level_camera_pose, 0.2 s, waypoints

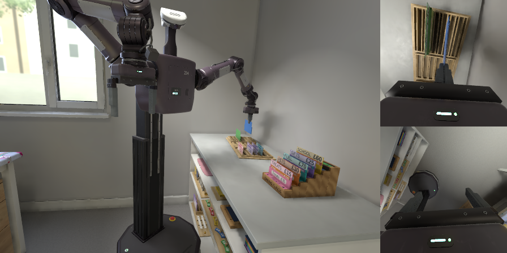R -154 64 526, 0 100 0, -64 0 -76, 110. L 494 232 1493, 0 100 1, 100 0 5, 0. Base. Camera 1198, 1 19 98, 100 -4 0
R462516382500600500436500424110 L623558623500600501600500505000 B500500500

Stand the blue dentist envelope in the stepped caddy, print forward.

L624556620500600500598500520000
